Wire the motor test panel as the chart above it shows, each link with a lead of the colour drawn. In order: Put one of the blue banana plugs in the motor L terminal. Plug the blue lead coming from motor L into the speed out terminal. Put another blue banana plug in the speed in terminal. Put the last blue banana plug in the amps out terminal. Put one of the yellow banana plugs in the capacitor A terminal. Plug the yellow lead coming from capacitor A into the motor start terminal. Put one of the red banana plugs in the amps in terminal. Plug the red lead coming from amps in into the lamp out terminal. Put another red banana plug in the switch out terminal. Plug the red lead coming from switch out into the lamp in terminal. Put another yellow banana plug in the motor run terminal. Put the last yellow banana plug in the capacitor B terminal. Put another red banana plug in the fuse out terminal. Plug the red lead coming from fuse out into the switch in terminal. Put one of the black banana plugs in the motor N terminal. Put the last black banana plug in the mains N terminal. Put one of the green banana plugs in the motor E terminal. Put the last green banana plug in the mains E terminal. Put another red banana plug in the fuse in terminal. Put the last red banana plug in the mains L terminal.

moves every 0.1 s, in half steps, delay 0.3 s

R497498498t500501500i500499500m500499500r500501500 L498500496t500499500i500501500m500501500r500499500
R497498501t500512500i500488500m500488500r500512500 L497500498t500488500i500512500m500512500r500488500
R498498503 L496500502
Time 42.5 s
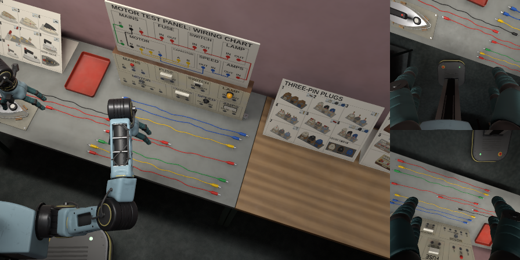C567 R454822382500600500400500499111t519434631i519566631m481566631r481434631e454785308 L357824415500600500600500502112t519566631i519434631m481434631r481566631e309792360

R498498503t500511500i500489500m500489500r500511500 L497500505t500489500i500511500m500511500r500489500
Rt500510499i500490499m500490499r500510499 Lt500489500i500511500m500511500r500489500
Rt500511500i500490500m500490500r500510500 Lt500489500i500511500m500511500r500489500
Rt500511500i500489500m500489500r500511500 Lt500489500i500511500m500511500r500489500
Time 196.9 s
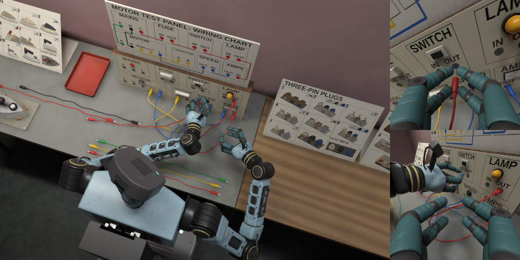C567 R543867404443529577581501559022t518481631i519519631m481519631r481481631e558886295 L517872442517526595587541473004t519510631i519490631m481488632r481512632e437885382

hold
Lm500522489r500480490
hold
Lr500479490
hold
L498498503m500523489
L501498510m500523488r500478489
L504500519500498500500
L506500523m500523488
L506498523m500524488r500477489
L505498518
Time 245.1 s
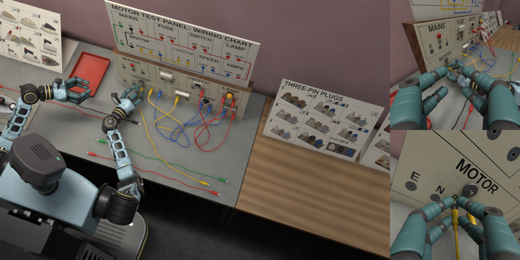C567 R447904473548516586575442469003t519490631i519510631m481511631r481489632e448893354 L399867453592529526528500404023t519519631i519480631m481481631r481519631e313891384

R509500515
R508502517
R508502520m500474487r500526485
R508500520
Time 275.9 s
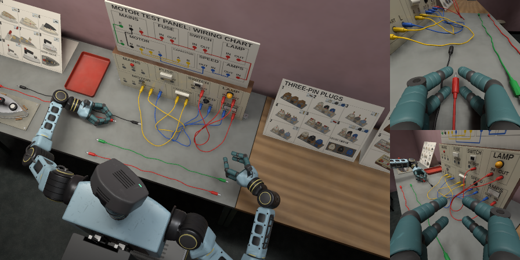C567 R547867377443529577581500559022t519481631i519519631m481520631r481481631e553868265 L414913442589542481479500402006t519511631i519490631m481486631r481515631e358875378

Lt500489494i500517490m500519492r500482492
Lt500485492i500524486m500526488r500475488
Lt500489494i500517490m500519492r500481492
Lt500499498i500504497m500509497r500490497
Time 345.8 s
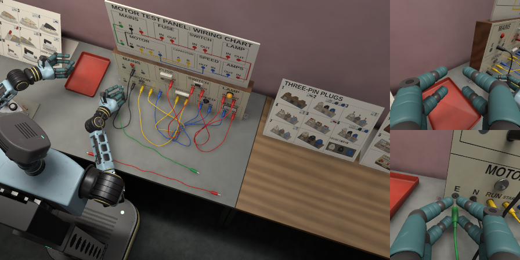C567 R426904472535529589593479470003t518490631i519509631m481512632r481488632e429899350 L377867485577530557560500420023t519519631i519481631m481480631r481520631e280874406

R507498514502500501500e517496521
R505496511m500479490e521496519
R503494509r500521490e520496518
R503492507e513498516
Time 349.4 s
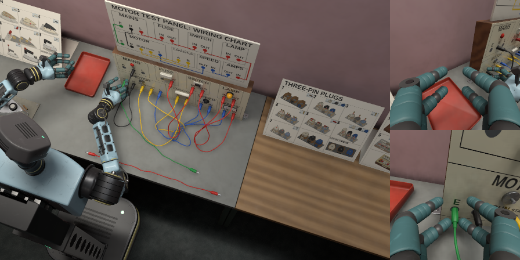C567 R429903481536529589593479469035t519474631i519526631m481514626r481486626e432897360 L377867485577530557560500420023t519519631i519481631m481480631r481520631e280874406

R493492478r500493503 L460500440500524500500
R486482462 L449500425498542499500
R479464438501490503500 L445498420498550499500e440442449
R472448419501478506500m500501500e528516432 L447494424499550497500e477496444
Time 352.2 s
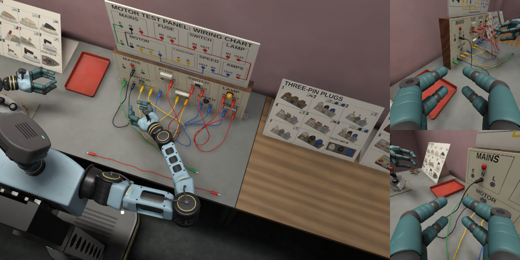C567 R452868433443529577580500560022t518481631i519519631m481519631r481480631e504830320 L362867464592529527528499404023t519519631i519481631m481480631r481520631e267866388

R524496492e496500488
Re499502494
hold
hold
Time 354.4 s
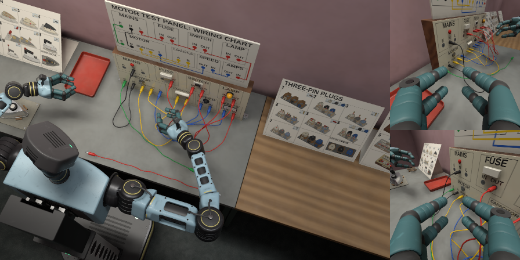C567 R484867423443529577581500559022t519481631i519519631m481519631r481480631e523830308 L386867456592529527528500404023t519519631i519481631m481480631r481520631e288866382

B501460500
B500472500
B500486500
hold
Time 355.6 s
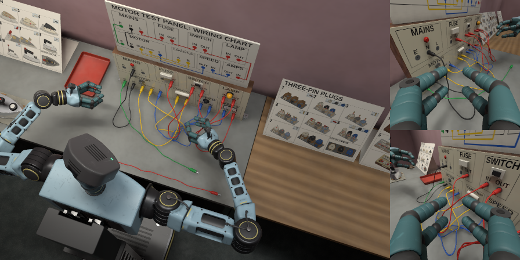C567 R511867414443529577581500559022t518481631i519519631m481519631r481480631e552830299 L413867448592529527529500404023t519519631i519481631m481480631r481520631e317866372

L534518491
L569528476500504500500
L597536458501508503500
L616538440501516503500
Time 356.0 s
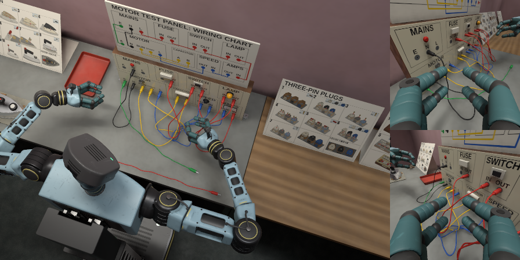C567 R510867415443529577581500559022t519481631i519519631m481519631r481480631e552830299 L414868448592529527529499404023t519519631i519481631m481480631r481520631e318866373

L622536427499522504500
L625532419499528504500
L625530415499532504500
L625530412501534506500
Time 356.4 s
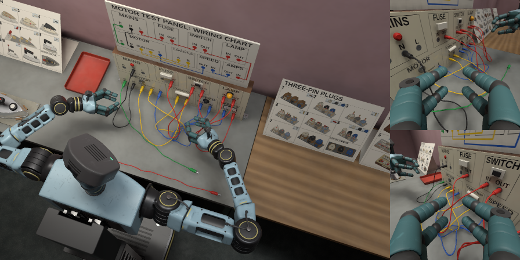C567 R511867415443529577581500559022t519481631i519519631m481519631r481480631e552830299 L431874441593530522523500403023t519519631i519481631m481480631r481520631e319865380

L624530409500534507500
L624530407500536507500
L621530407500536507500
L621530407501536506500
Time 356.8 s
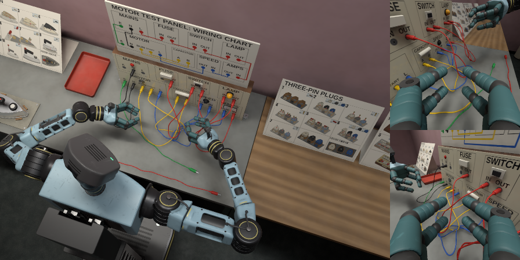C567 R511867415443529577581500559022t519481631i519519631m481519631r481480631e552830299 L450879429594533507508500400023t519519631i519481631m481480631r481520631e331875389

L619532406501534506500
L618536405503534507500
L617538407503534507500
L614544407503534507500
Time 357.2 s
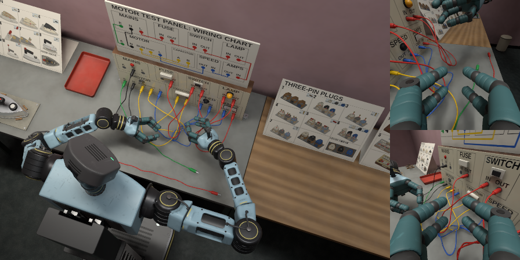C567 R511867415443529577581500559022t519481631i519519631m481519631r481480631e552830299 L474886411592537485484500401023t519519631i519481631m481480631r481520631e350885396

L613548409504532505500
L600556417502526504500
L582560430502518504500
L555554453502510501500
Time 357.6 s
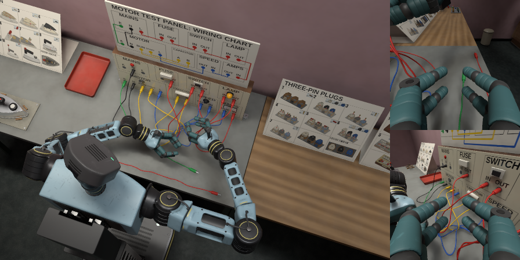C567 R511867414443529577581500559022t519481631i519519631m481519631r481480631e552830299 L495893395586540468465500406023t519519631i519481631m481480631r481520631e372889398

L531542470
L512524486
hold
L498502499
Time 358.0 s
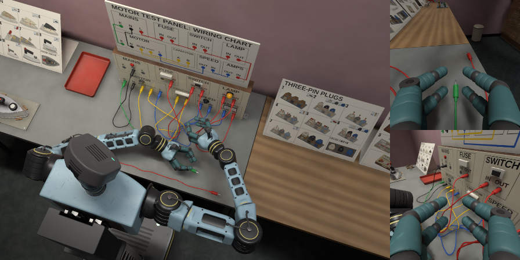C567 R511867414443529577581500559022t518481631i519519631m481519631r481480631e552830299 L508902384581542459455500411023t519519631i519481631m481480631r481520631e388889396

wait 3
L498498499
hold
L497496501
hold
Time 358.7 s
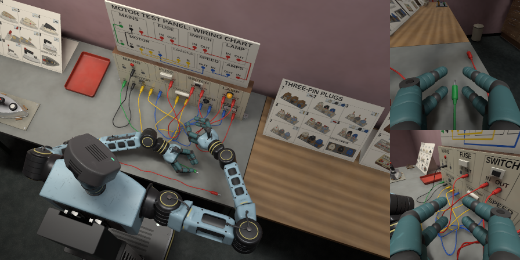C567 R511867414443529577581500559022t518481631i519519631m481519631r481480631e552830299 L509906383581542459455500411023t519519631i519481631m481480631r481520631e389890394

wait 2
L498510499t500499500i500501500r500499500
L497522498t500494498i500509497m500509497r500490497
L498532496t500498500i500502500m500503500r500497500
L497534498501498503500t500492497i500512496m500512496r500488496
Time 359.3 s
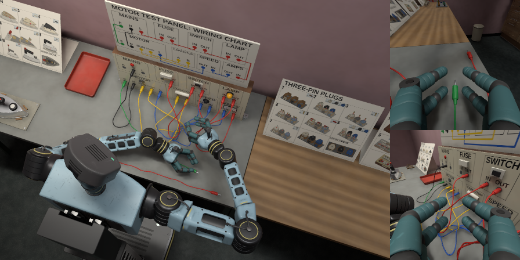C567 R511867414443529577581500559022t519481631i519519631m481519631r481480631e552830299 L509905383581542459455500411023t519519631i519481631m481480631r481520631e389890394

L498530499t500501501i500498501m500498501r500501501
L498520499r500503501
L498510499m500495502
Lr500504501
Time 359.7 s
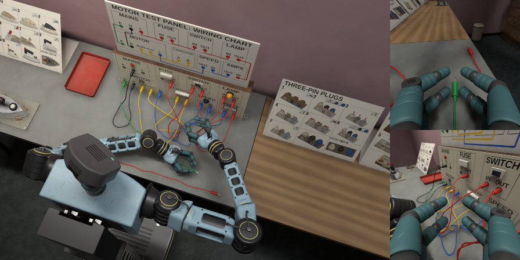C567 R511867414443529577581500559022t519481631i519519631m481519631r481480631e552830299 L509910383581542459455500411014t519516630i519485630m481486630r481514630e389890393

hold
Lt500495500i500504500m500504500r500496500
hold
Lt500495500
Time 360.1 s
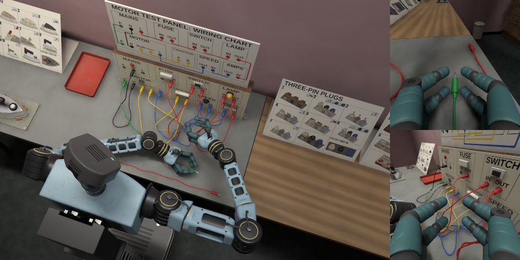C567 R511867414443529577581500559022t519481631i519519631m481519631r481480631e552830299 L509913383581543460456500410017t519517631i519484631m481484631r481516631e389891392

Lt500495500i500504500m500504500r500495500
Lt500495500i500504500m500499500r500499500
Lt500495500i500504500m500499500r500500499
Lt500495500i500504501r500500499
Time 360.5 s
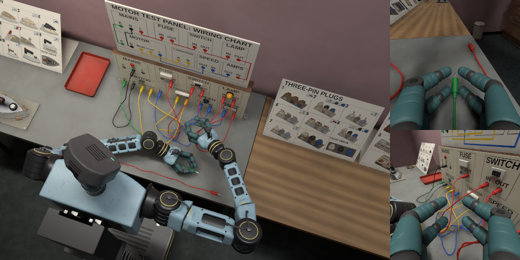C567 R511867414443529577581500559022t519481631i519519631m481519631r481480631e552830299 L509913383581543460456500410009t519512631i519487631m481486631r481514631e389891392

Li500504501
Lt500503500i500499500m500505500r500496500
Lm500506500r500495500
Lr500494500
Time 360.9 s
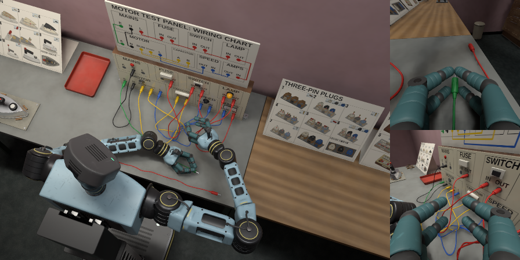C567 R511867414443529577581500559022t518481631i519519631m481519631r481480631e552830299 L509913383581543460456500410000t519506631i519491631m481486631r481514631e389891392

Lm500506500r500494500
Lm500507499r500494499
Lr500493499
Lm500508497r500493498
Lm500508497r500492497
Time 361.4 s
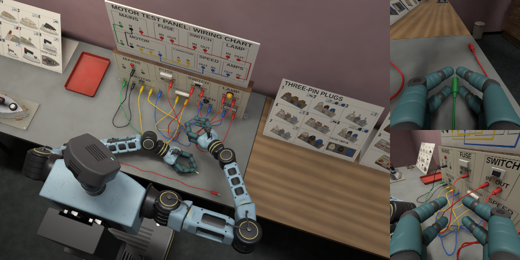C567 R511867414443529577581500559022t519481631i519519631m481519631r481480631e552830299 L509913383581543460456500410003t519509631i519490631m481487632r481513632e389891392

L498498499m500509496
L497482501r500492496
L496462507501496498500m500510496r500491496
L488434521502480497500m500510496
L479416536503464495500r500490496
L466410552504450493500m500510495
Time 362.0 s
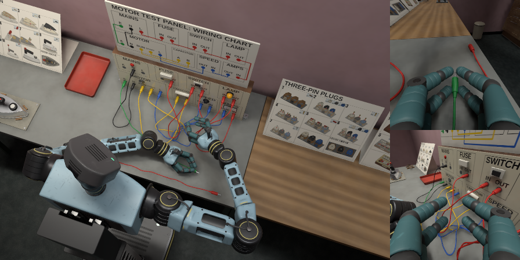C567 R511867414443529577581500559022t518481631i519519631m481519631r481480631e552830299 L509911383581543460456500410003t519509631i519490631m481488632r481512632e389891393

L457414562506442492500m500511495r500489495
L447424573507438493500
L438434579507436493500m500512495r500488495
L432440582509436494500r500488495
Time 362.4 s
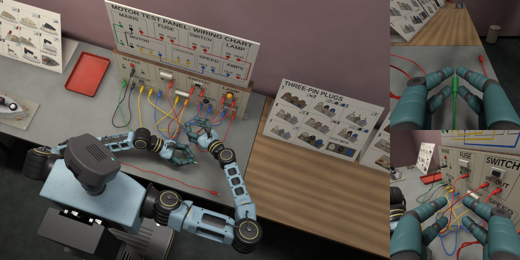C567 R511867414443529577580500559022t518481631i519519631m481519631r481480631e552830299 L506900389587542475472502404003t519509631i519490631m481488632r481512632e384891393

L426446583508438496500m500512494
L421450584508438496500m500513494r500487494
L415456585509438497500
L410460586508438498500r500486494
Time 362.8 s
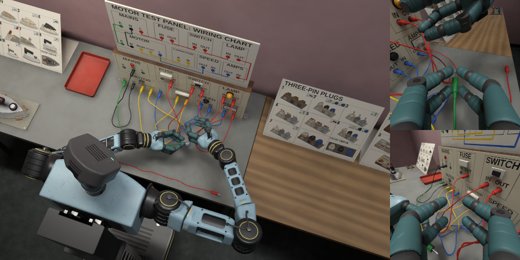C567 R511867414443529577580500559022t519481631i519519631m481519631r481480631e552830299 L495886405591538514512508401004t519509631i519490631m481488632r481512632e377896385

L405462586510440499500m500514494r500486494
L402464587510442499500e497506465
L400468587509442501500r500485493e499504473
L397470588509444501500m500515494e502504482
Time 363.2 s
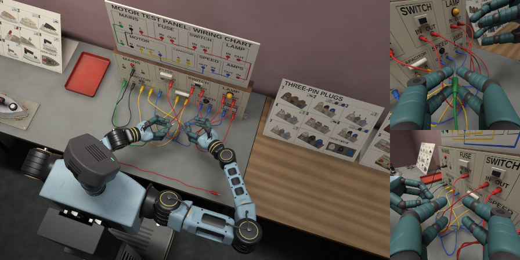C567 R511867414443529577580500559022t519481631i519519631m481519631r481480631e552830299 L481878420581535547546511412004t519509631i519490631m481488631r481512632e374899375

L394474588508444503500r500484493e504502486
L391476589508446503500m500516493e504502493
L390480590508446503500r500484493e506500502
L391486593507448504500e504500508
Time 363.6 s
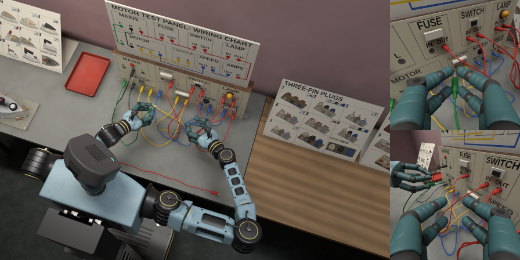C567 R511867414443529577581500559022t519481631i519519631m481519631r481480631e552830299 L465873434564533569569515429004t519509631i519490631m481488631r481512632e373900370

L393492597507452504500m500517493r500483493e503498517
L405500598505464503500r500483492e495496523
L420508593503476502500m500517492r500482492e487494527
L446516575m500518492
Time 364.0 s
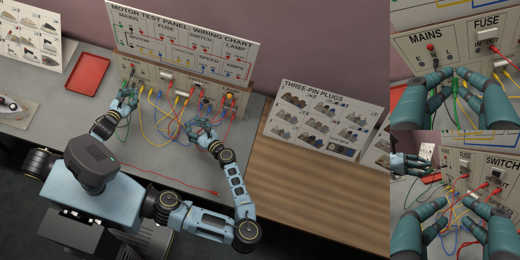C567 R511867414443529577581500559022t519481631i519519631m481519631r481480631e552830299 L446869450540530587587518454004t519509631i519490631m481488632r481512632e374900370

L470516552501494503500
L489512528r500481492
Lr500481491
Lm500519491
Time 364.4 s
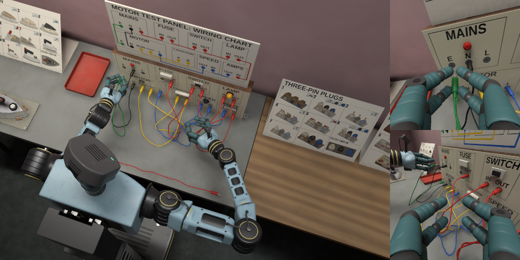C567 R511867415443529577581500559022t519481631i519519631m481519631r481480631e552830299 L431870467524528593593520470004t519509631i519490631m481488632r481512632e372899374

Lr500480491
hold
Lm500520491
Lr500479490
L499500504m500520490
L501502513501500498500m500521490
L503502521
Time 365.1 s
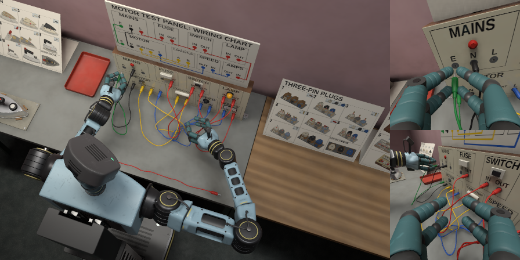C567 R511867414443529577581500559022t518481631i519519631m481519631r481480631e552830299 L431871470523529593593521471004t519509631i519490631m481488632r481512632e371899375

L507502526r500478489
L507500526500502500500m500522490
L504500519m500522489
L503496514r500477489
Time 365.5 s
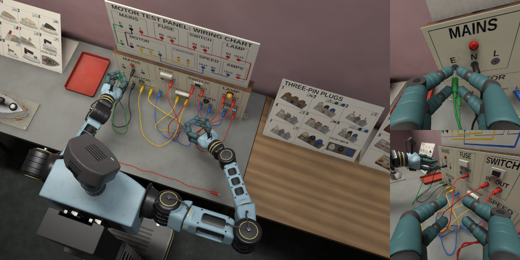C567 R511867414443529577581500559022t518481631i519519631m481519631r481480631e552830299 L431872472523528593593521471004t519509631i519490631m481489632r481511632e372898376

L502494508r500477488
L502492508m500523489
L501492506m500523488
L502494508r500476488
